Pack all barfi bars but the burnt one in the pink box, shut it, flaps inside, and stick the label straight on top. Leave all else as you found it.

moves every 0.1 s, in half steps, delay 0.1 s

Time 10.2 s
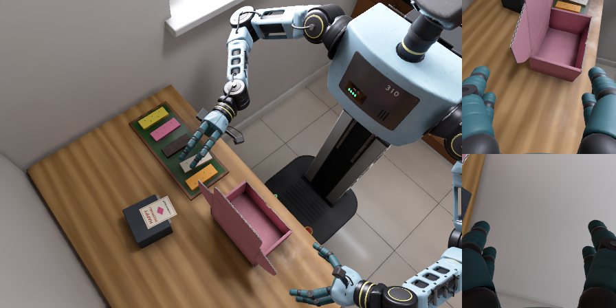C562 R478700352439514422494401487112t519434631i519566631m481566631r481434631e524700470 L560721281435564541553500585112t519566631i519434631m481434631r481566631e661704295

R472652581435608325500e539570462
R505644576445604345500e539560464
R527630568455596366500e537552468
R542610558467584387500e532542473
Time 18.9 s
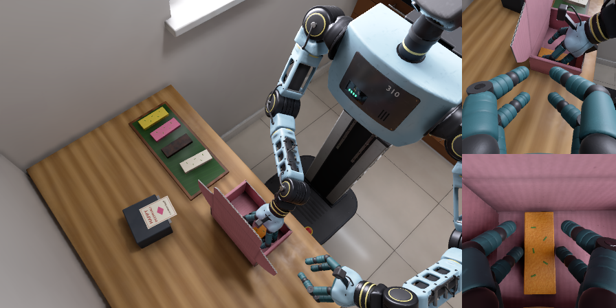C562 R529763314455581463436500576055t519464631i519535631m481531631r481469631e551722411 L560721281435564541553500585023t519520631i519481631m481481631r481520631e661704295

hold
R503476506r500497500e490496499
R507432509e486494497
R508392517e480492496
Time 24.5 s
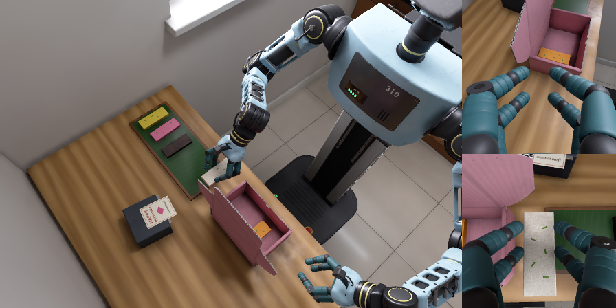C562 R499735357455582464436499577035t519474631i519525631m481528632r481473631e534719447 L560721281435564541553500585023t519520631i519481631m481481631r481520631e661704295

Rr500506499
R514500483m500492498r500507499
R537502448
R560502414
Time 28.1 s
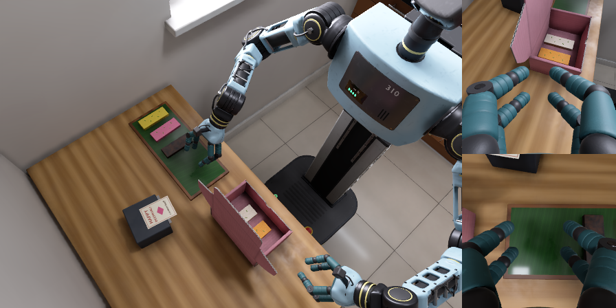C562 R480743380456581461434500575056t519464631i519536631m481536630r481465631e533709472 L560721281435564541553500585023t519520631i519481631m481481631r481520631e661704295

R404508624
R404508624498500502500
R404508624e502438558
R407516620498498502500
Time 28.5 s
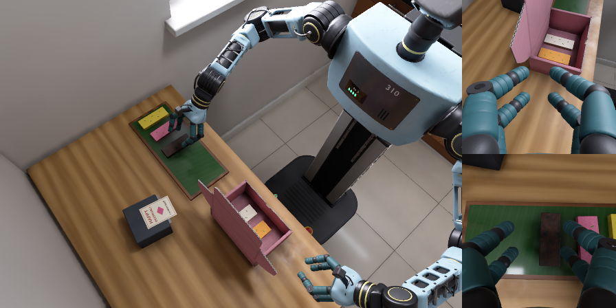C562 R465745398456580460433500574056t519464631i519536631m481536630r481465630e534699483 L560721281435564541553500585023t519520631i519481631m481481631r481520631e661704295

R412530611
R430534589
R457526558
hold
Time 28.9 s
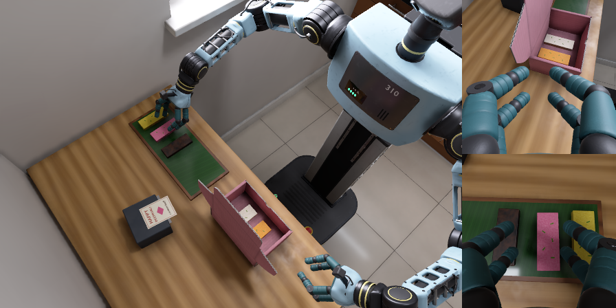C562 R453749413456580459432500574056t519464631i519536631m481536630r481465630e534695487 L560721282435564541553500585023t519520631i519481631m481481631r481520631e661704295

hold
hold
hold
hold
hold
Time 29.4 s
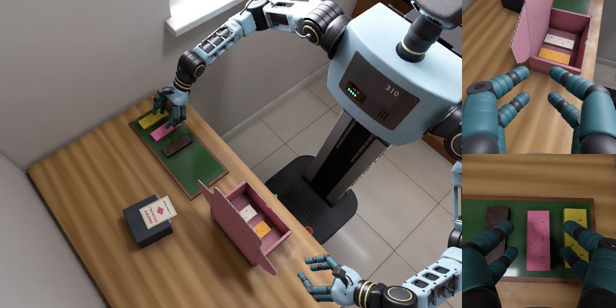C562 R453750414455580459433500574056t519464631i519536631m481536630r481465630e534694487 L560721282435564541553500585023t519520631i519481631m481481631r481520631e661704295

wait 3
R492526485t500501500
R483554471500502502500
R481568468
R488564475
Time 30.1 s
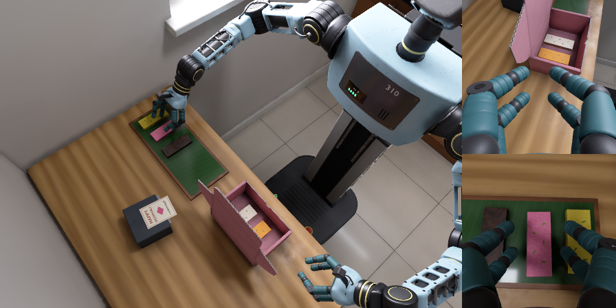C562 R451756411455580460433500574056t519464631i519536631m481536630r481465631e533699483 L560721282435565540553500585023t519520631i519481631m481481631r481520631e661704295

R494544484
hold
hold
Rt500506500i500494500m500494500r500505500
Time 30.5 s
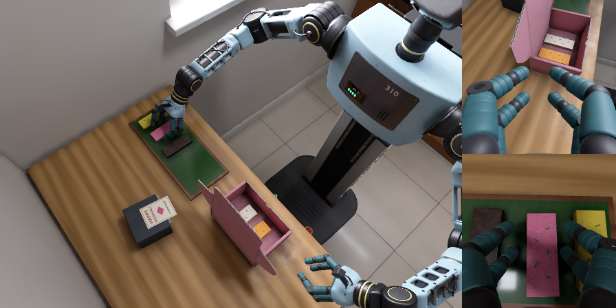C562 R450761409454579460433499574055t519464631i519536631m481536630r481465630e533702479 L560721282435564541553500585023t519520631i519481631m481481631r481520631e661704295

Rt500510500i500490500m500490500
Rt500505500i500495500m500495500
Rt500505500i500495500m500501500r500505500
Ri500496500
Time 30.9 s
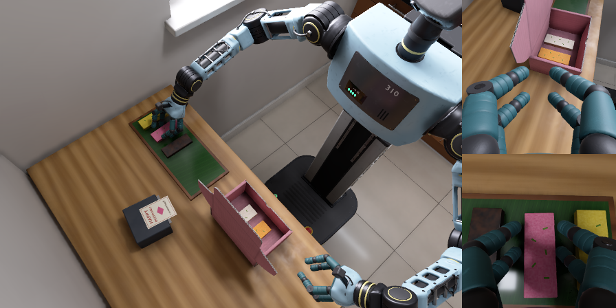C562 R450762409454579460433499574041t519472631i519529631m481530631r481470631e533702479 L560721281435564541553500585023t519520631i519481631m481481631r481520631e661704295

Rr500504500
R502498502t500502500i500497500m500495500r500503500
Rt500507498i500490497m500486498r500510498
R502492502t500499500i500500501m500496500r500502500
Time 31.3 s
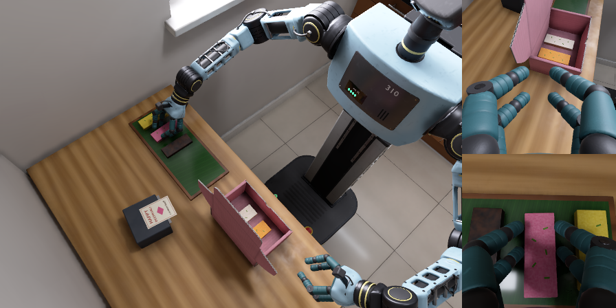C562 R450762409454579460433499574031t519477630i519524630m481528631r481474631e533702479 L560721281435564541553500585023t519520631i519481631m481481631r481520631e661704295

R502456502t500498501i500502501m500497501
R506416497
R520390480i500502500m500496500r500502500
R542390460m500495500e488462519
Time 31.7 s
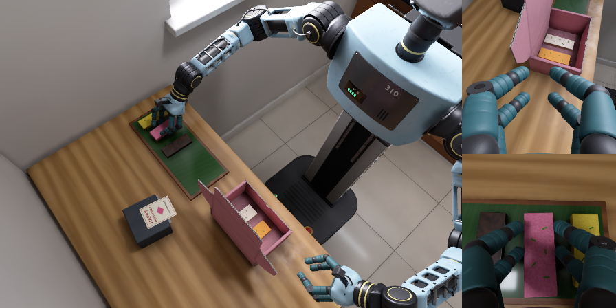C562 R450753409454579460433499575034t519475631i519525631m481528632r481473631e532699482 L560721282435564541553500585023t519520631i519481631m481481631r481520631e661704295

R566412433m500495499r500503500
R582440416m500495499
R593462405498502500500m500495499r500504500
R599474400498502500500m500495499r500505500
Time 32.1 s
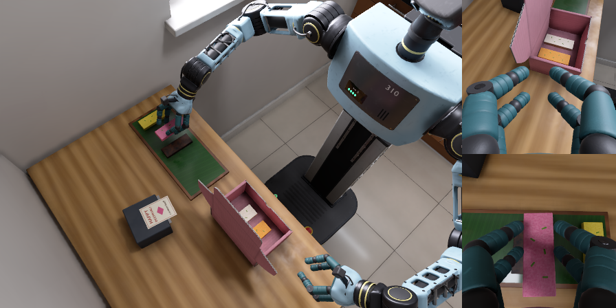C562 R462741396454579460434499575035t519475631i519525631m481527632r481472632e531698482 L560721281435564541553500585023t519520631i519481631m481481631r481520631e661704295

R601478398
R600480396m500494499r500506499
R600480396e493552430
R600480396500502498500m500494498r500507498e494552420
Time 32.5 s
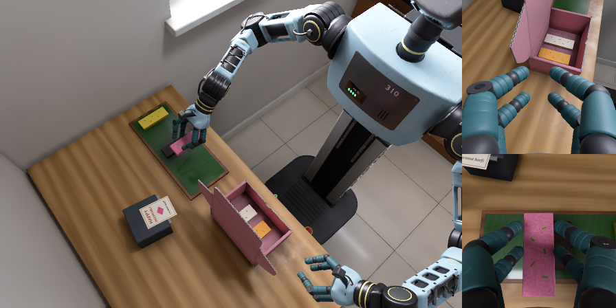C562 R476739382453579461434499575035t519475631i519525631m481527632r481472632e531706474 L560721281435565541553500585023t519520631i519481631m481481631r481520631e661704295

R602480396e495552412
R602480396r500507498e501552403
R602482396498500500500m500493498r500507498e504548397
R597482402498500500500r500508498
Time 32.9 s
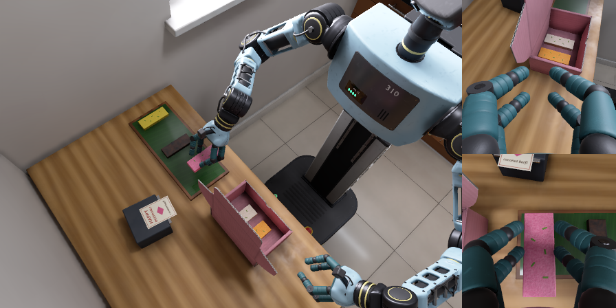C562 R491736366453580461435499576035t519475631i519525631m481527631r481473631e531714460 L560721281435565541553500585023t519520631i519481631m481481631r481520631e661704295

R571486429
R542490460
R519496484m500492498
Rr500509498
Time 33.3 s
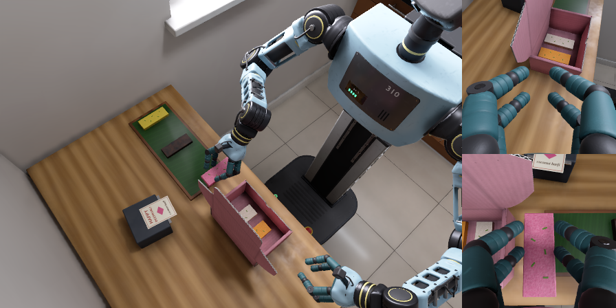C562 R500735357453579461435499576035t519475631i519525631m481527631r481473631e532717450 L560722281435564541553500585023t519520631i519481631m481481631r481520631e661704295

Rm500491499
hold
hold
Rr500510498
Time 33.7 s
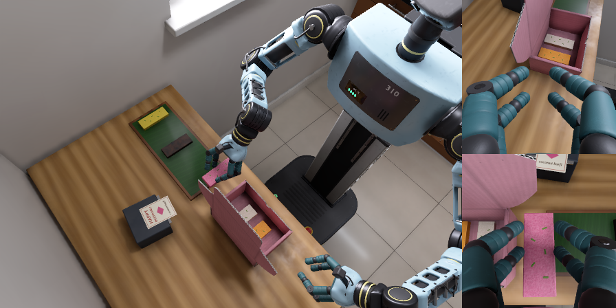C562 R500735357453579461435500576035t519475631i519525631m481527632r481473631e532717450 L560721281435564541553500585023t519520631i519481631m481481631r481520631e661704295

R500498504m500490498
hold
Rr500510498
R500500504
Rm500489497r500511497
Rr500511498
hold
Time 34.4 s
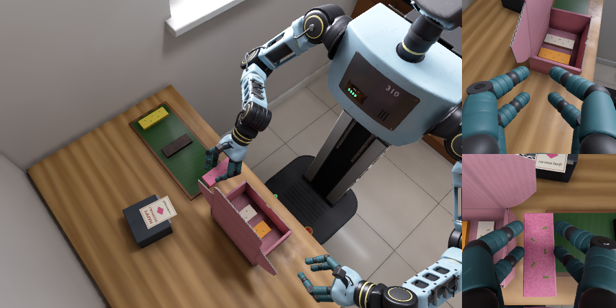C562 R500735357453579461435500576035t519475631i519525631m481527631r481473631e532717450 L560721281435564541553500585023t519520631i519481631m481481631r481520631e661704295

Rm500489497
R514498483m500489497r500512497
R539500448
R564500413
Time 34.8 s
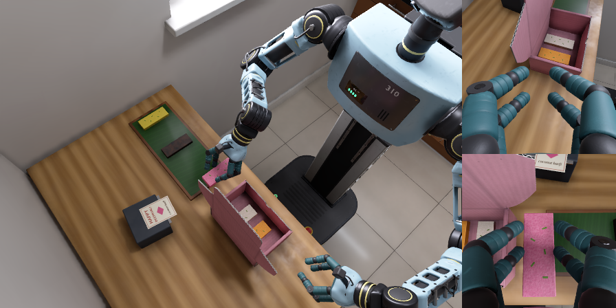C562 R500735356453579461435500576035t519475631i519525631m481526631r481473631e532718448 L560721281435564541553500585023t519520631i519481631m481481631r481520631e661704295

R582502392m500488497r500513497e521516383
R591500383e524510377
R593500380e530502376
R593500380e536496378
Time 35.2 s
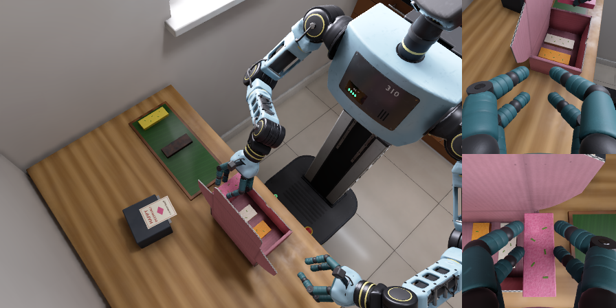C562 R512736340453580461436499576035t519475631i519525631m481527631r481473631e536720430 L560722281435564541553500585023t519520631i519481631m481481631r481520631e661704295

R591504383r500513497e543490381
R584522391498500500500e546488397
R569550407m500487497r500514496e547492421
R548582431e540500452
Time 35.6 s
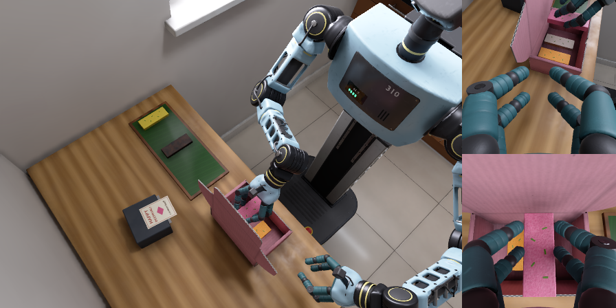C562 R525737322453579462436499577035t519475631i519525631m481527631r481473631e543719413 L560722281435564541553500585023t519520631i519481631m481481631r481520631e661704295

R526610459e530508483
R510612481r500514496
R502598496
R500570502t500489500i500511500m500498498r500503498
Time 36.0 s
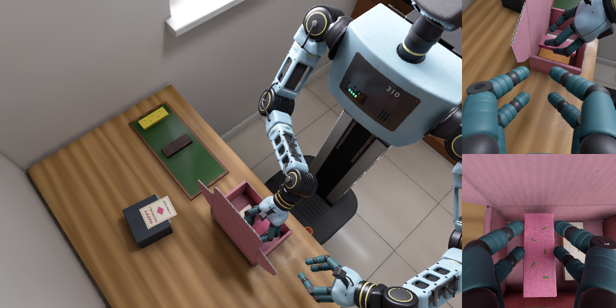C562 R529752314452579462436499577035t519475631i519525631m481527631r481474631e547720411 L560722281435564541553500585023t519520631i519481631m481481631r481520631e661704295

Rm500499498r500501498
R500520504m500501498r500499498
Rm500502499r500498499
Rm500503500r500497500
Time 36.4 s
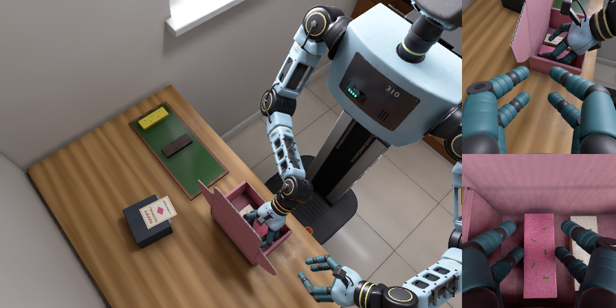C562 R529759314453579461436499577055t519464631i519535631m481529630r481472630e548721412 L560721281435564541553500585023t519520631i519481631m481481631r481520631e661704295

Rm500505501r500495501
Rm500506501r500493501
Rm500505501r500494501
R503474506
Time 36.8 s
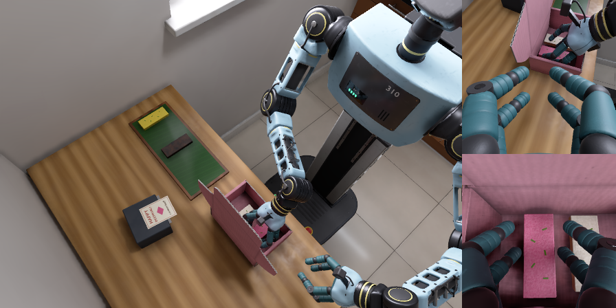C562 R529760314453579461436500577056t519464631i519536631m481534631r481467630e548721412 L560722281435564541553500585023t519520631i519481631m481481631r481520631e661704295

R507432509
R506392518e483488494
R501370526e475486494
R483384548500502500500e467490511
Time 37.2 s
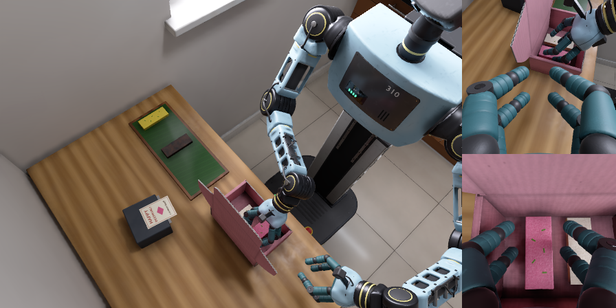C562 R530750315453579461436500577056t519464631i519536631m481536631r481464631e546720412 L560721281435564541553500585023t519520631i519481631m481481631r481520631e661704295

R455422575500504500500e462500542
R431460599500506500500e459508572
R415486613500508502500e459510594
R409500619502508502500e462506606
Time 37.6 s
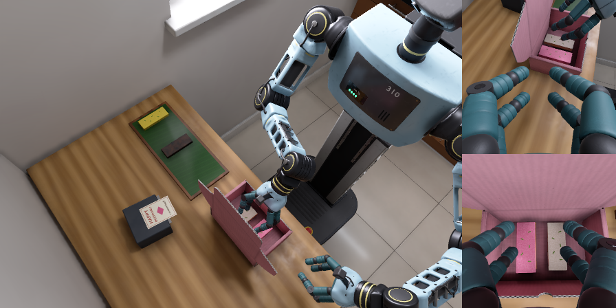C562 R523738326453579461437500578056t519464631i519536631m481536631r481464631e540721421 L560722281435564541553500585023t519520631i519481631m481481631r481520631e661704295

R407506622502508502500e465500612
R405508622502508502500t500501499i500499500e469494614
R405508622500508502500e473488615
R405508620500508502500e477480615
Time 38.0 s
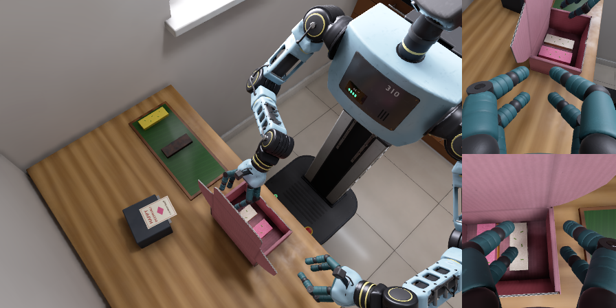C562 R509739344451579463440500580055t519464631i519536631m481536631r481464631e535721438 L560721281435564541553500585023t519520631i519481631m481481631r481520631e661704295

R405508620500510502500e479474615
R405510620e483466612
R405510620500508502500e486460608
R405508618500508502500e490454605
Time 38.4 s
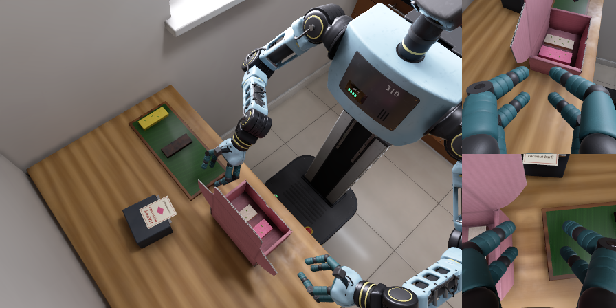C562 R495740362449579465443500582055t519465630i519535631m481536631r481464631e532716456 L560721281435564541553500585023t519520631i519481631m481481631r481520631e661704295

R405508618500510502500e494448599
R405508618e497444593
R405508618500508502500e498440587
R405508618500508502500e500438578
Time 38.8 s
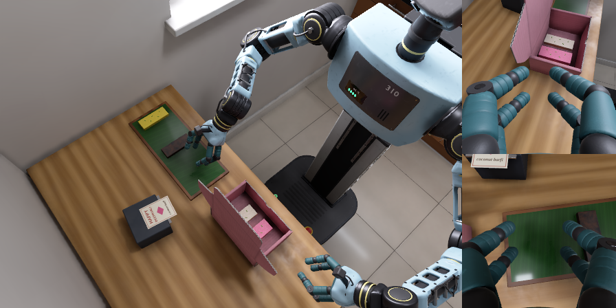C562 R480742379447578467447500585055t519465630i519535631m481536631r481464631e532708472 L560721281435564541553500585023t519520631i519481631m481481631r481520631e661704295

R405508618500508502500e499436570
R405508618500510502500e500438562
R405508616500508502500
R407506616500508502500
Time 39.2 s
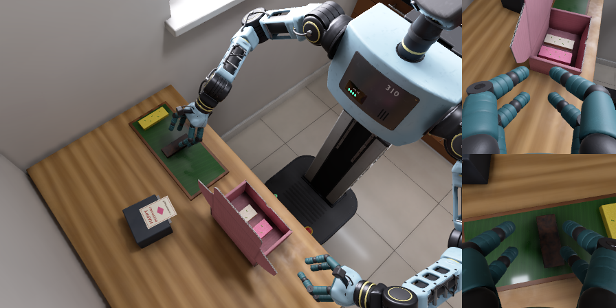C562 R465744397446578469450500587055t519465630i519535631m481536631r481464631e532698482 L560721281435564541553500585023t519520631i519481631m481481631r481520631e661704295

R407506616500508502500
R411514613500508502500
R416528607500508502500e497476512
R434532585500508502500
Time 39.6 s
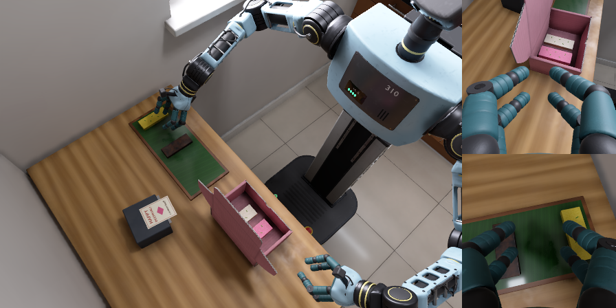C562 R451746414444578471454500589055t519465630i519535631m481536631r481464631e532692487 L560721282435564541553500585023t519520631i519481631m481481631r481520631e661704295

R459526554
R481512528
hold
hold
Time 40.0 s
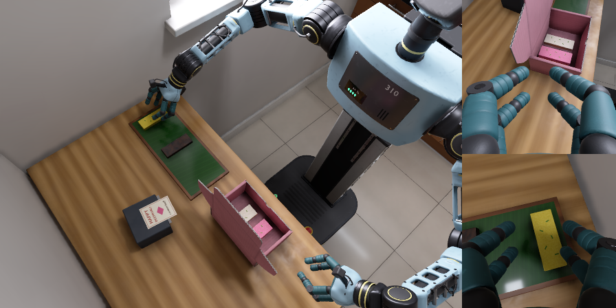C562 R443749423443577472456500590055t519465630i519535631m481536631r481464631e532691487 L560721282435564541553500585023t519520631i519481631m481481631r481520631e661704295

hold
hold
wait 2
R504498498
hold
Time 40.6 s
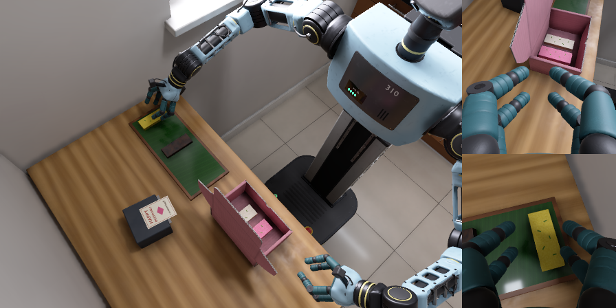C562 R443749423443577473456500590055t519465630i519535631m481536631r481464631e532692487 L560721282435564541553500585023t519520631i519481631m481481631r481520631e661704295

hold
hold
hold
R492510499500496500500
R480524498500492498500m500499500r500501500
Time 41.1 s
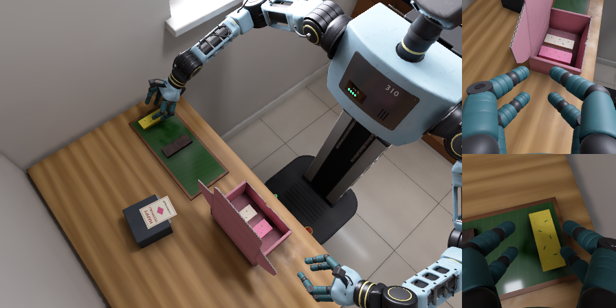C562 R443750423443577473456499590055t519465630i519535631m481536631r481464631e532692487 L560721282435564541553500585023t519520631i519481631m481481631r481520631e661704295

R468534497500488498500
R464540498500488498500
R474548499
R486554499
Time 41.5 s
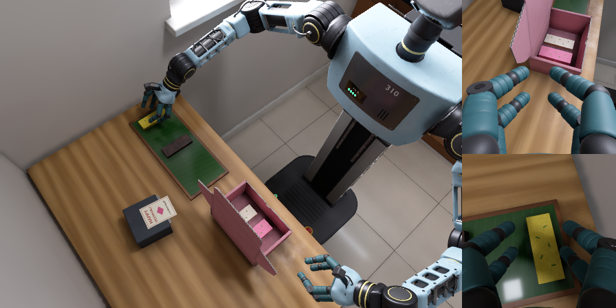C562 R438756422446578469451500587055t519465630i519535631m481535631r481465631e529695482 L560721282435565541553500585023t519520631i519481631m481481631r481520631e661704295

R498544500
R502526500
hold
Rt500505500i500495500m500495500r500505500
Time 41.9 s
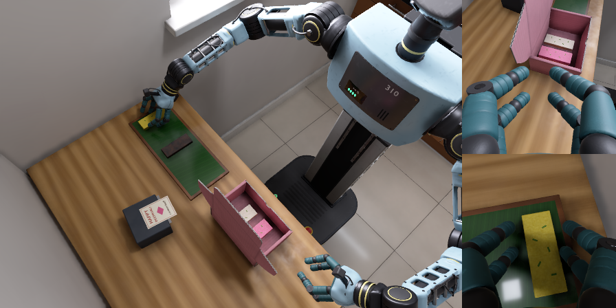C562 R437761422446578469450500587055t519465630i519535631m481535631r481465631e529698480 L560721282435564541553500585023t519520631i519481631m481481631r481520631e661704295

hold
Rt500505500i500495500m500495500r500505500
Rt500505501i500495500m500495500r500505500
Ri500495500m500495500r500505500
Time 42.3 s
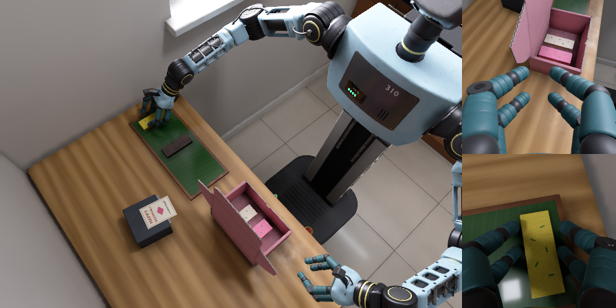C562 R437761422446578469450500587043t519471631i519530631m481531631r481470631e529698480 L560721282435564541553500585023t519520631i519481631m481481631r481520631e661704295

Rt500500501i500499500m500498500r500501500
Rt500505499i500492499m500492499r500508499
Rt500510497i500485496m500484496r500516496
R502494500t500514495i500479493m500477493r500522493
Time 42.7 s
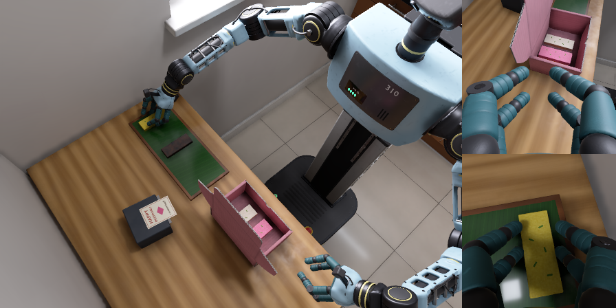C562 R437762422446578469450500587029t519477630i519522630m481528631r481473631e529698480 L560721282435564541553500585023t519520631i519481631m481481631r481520631e661704295

R504468498t500497501i500504501m500498500r500501500
R509438493m500498500r500501500
R527414471
R551406449r500503500e497460526
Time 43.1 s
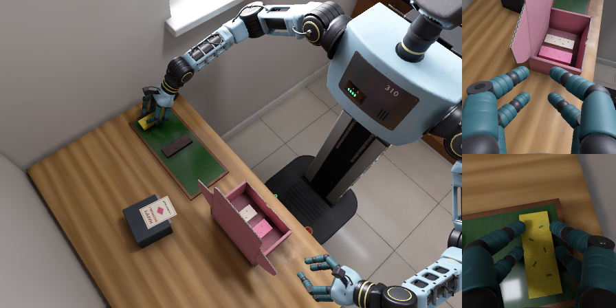C562 R439753420446578469451500587034t519475631i519524631m481528631r481472631e529695482 L560721282435564541553500585023t519520631i519481631m481481631r481520631e661704295

R575420422m500496499r500504500
R591442407m500495499
R603462398500498500500r500505499
R606472393m500495499
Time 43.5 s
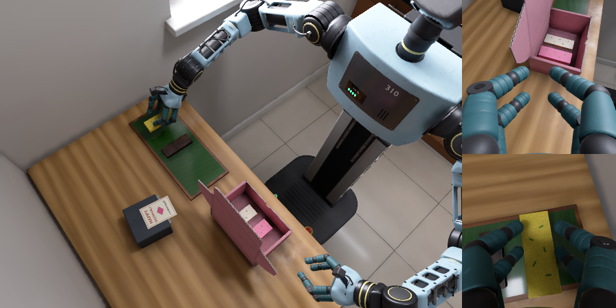C562 R450745408446578469450500587035t519474631i519525631m481528631r481472632e530694483 L560721282435564541553500585023t519520631i519481631m481481631r481520631e661704295

R606474393r500506499
R606476391m500494499e500550456
R606474391r500506499e499554444
R606476391m500493499r500507499e498556434
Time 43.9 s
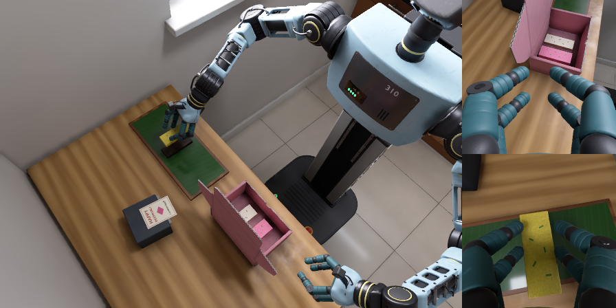C562 R466742392446578469450499587035t519474631i519526631m481528631r481472632e530701478 L560721282435565541553500585023t519520631i519481631m481481631r481520631e661704295

R608476391e499560424
R608476391m500493499e500560414
R606476391m500492499r500508498e503558403
R606476393e504554395
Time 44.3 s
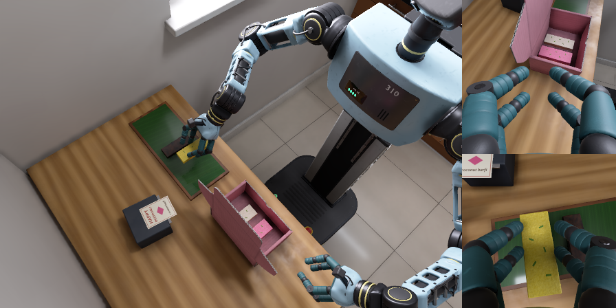C562 R482738375446578469450499587035t519474631i519526631m481527631r481472632e530710465 L560721281435565541553500585023t519520631i519481631m481481631r481520631e661704295

R606476393e507550389
R603478398r500509498e509542391
R577482424m500491498
hold
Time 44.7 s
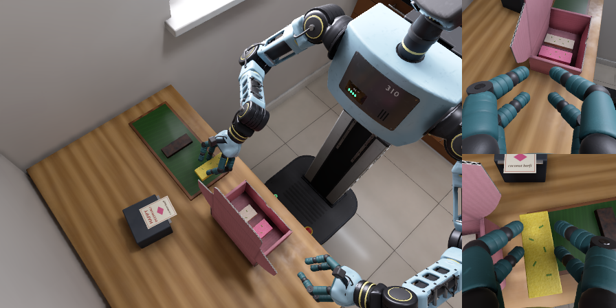C562 R498735359445578469450499587035t519474631i519526631m481527632r481473631e531717449 L560722281435564541553500585023t519520631i519481631m481481631r481520631e661704295

hold
Rm500490498r500510498
Rm500490497r500510497
hold
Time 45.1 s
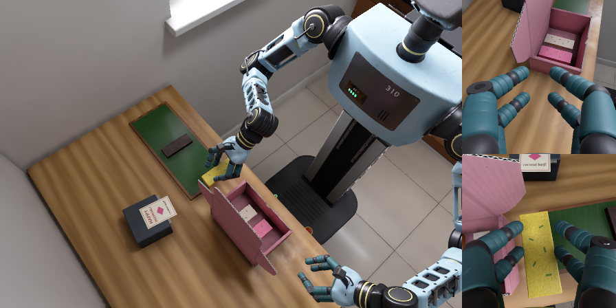C562 R499735357446578469450500586035t519474631i519526631m481527632r481473631e532718446 L560721281435564541553500585023t519520631i519481631m481481631r481520631e661704295

Rm500489497r500511497
hold
hold
R500500504
Rm500489497r500512497
Rm500488497
hold
R500500502r500513497
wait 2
Rm500487497
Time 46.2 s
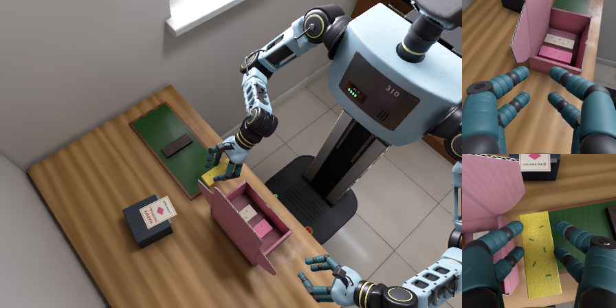C562 R499735357446578469450500586035t519474631i519526631m481527631r481473631e532718447 L560721281435564541553500585023t519520631i519481631m481481631r481520631e661704295

R504498500r500514497
R521500472498498500500
R546500439
R566502411500496500500m500486497r500514497
R576502396500496500500r500515497e522510393
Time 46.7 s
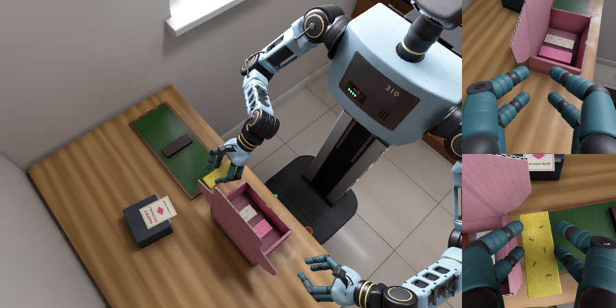C562 R503735353446578468449500586035t519474631i519526631m481527631r481473631e533719440 L560721282435564541553500585023t519520631i519481631m481481631r481520631e661704295

R580508392500494500500e524504395
R578518394498494500500m500486496r500515496e529502403
R564544411498494500500m500485496r500515496e533504426
R546572433e532508453
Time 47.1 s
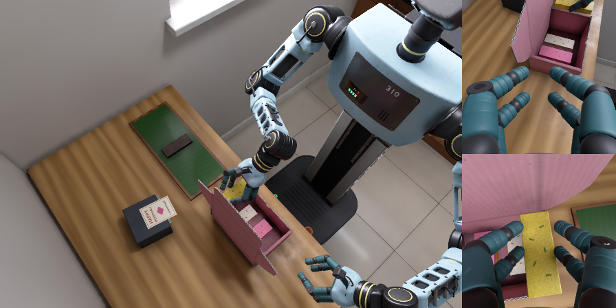C562 R514737336446578467447499585035t519474631i519526631m481527631r481473632e538720424 L560722281435564541553500585023t519520631i519481631m481481631r481520631e661704295

R526598457e528510481
R510612479r500516495e524512500
R503600492m500484496e517512508
R500580500t500495500i500505500m500489497r500511496
